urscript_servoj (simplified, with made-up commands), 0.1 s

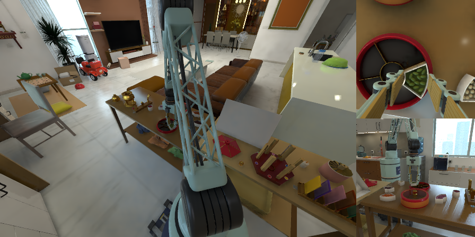R joints 42 45 114 0 21 46, 553 -466 53, 0 0 -100, -100 -4 0, 56. Torso joints 157. Base. Camera 31 142 796, 46 -61 -64, -80 -60 0
servoj([0.7296, 0.7816, 1.9927, 0.0077, 0.3661, 0.7973])
rq_move(174)
set_torso([0.157])
set_base([0.000, 0.000, 0.0000])

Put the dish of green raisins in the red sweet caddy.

servoj([0.7296, 0.7831, 1.9924, 0.0077, 0.3647, 0.7970])
rq_move(148)
